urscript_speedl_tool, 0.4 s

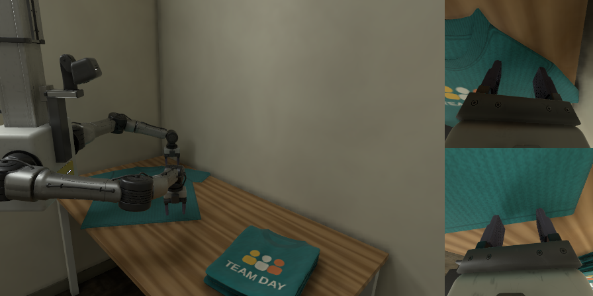R -187 650 1175, 1 100 0, 98 -1 18, 60. L -295 649 1767, 0 100 0, 98 0 18, 60. Base. Camera 690, 1 29 96, 100 -3 0

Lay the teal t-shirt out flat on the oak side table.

speedl(in_tool([0.000, 0.003, 0.007, 0.01, 0.00, 0.01]), a=5) # right
rq_move(92) # right
speedl(in_tool([0.001, -0.001, 0.006, -0.02, 0.00, 0.02]), a=5) # left
rq_move(92) # left
set_base([0.000, 0.000, 0.000])
